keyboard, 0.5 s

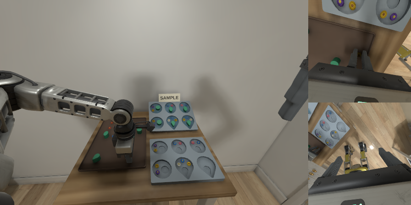R 258 97 120, 0 100 0, 90 0 -44, 110. L -94 401 286, 0 100 0, 5 0 -100, 14. Base. Camera 430, 0 49 87, 100 0 0

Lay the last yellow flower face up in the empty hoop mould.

L> d80 r30 s4 e4 x1
